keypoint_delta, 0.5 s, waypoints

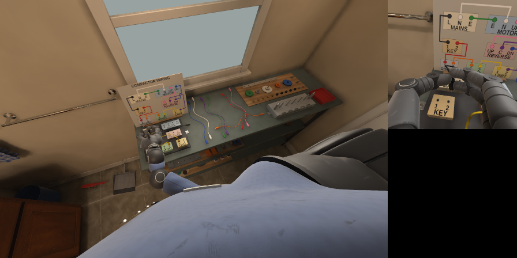R -278 742 453, -38 40 84, 91 0 42, 0, tips 0 -13 159, 15 3 160, -15 13 161. Base. Head -19 58. Camera 1734, 0 85 52, 100 0 0

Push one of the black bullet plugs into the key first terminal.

R472533493498501500498501500t500522484i500484488m500479487 B500500500
